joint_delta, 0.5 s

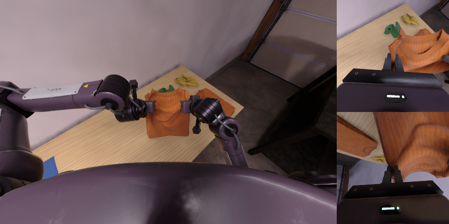R joints -6 12 -18 138 -25 -86 -135, 450 -90 1187, 66 14 -74, -10 99 10, 8. L joints 80 45 -86 135 -81 -48 171, 449 101 1187, 66 -13 -74, -9 -99 10, 8. Torso joints 941. Base. Head 0 58. Camera 124 5 1637, 53 0 -85, 0 -100 0

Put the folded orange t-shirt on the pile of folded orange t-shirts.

R497496504501499502494497 L501497500499497500504497 B502440531
